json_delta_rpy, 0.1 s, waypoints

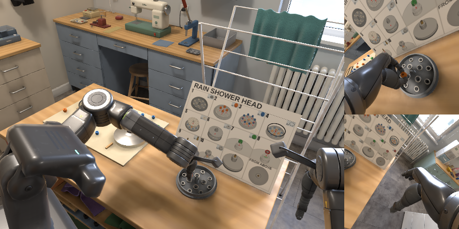R 557 -277 255, 0 0 -100, 97 24 0, 96, tips 15 -12 123, 21 106 124, 4 106 125, -13 107 122, -28 104 102. L 549 67 45, 0 0 -100, -86 -51 0, 7, tips 16 -30 124, 15 -61 126, 6 -43 70, -10 -41 62, -21 -40 56. Base. Camera 61 -323 748, 57 58 -58, 73 -68 3

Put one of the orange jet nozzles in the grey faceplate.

{"right": {"position": {"x": 0.1, "y": 0.5, "z": 0.0}, "rotation": {"roll": 0.0, "pitch": 0.1, "yaw": -0.2}}, "left": {"position": {"x": -0.4, "y": 0.0, "z": -2.5}, "grip": 0.00, "thumb": {"thumb_x": -0.5, "thumb_y": -4.6, "thumb_z": -1.0}, "index": {"index_x": 0.4, "index_y": 4.4, "index_z": -1.1}, "middle": {"middle_x": -0.1, "middle_y": 0.1, "middle_z": -0.2}, "ring": {"ring_x": -0.1, "ring_y": -0.1, "ring_z": -0.4}, "little": {"little_x": 0.4, "little_y": 0.0, "little_z": 0.1}}, "base": {"forward": 0.2, "left": 0.0, "turn_left": 0.0}}
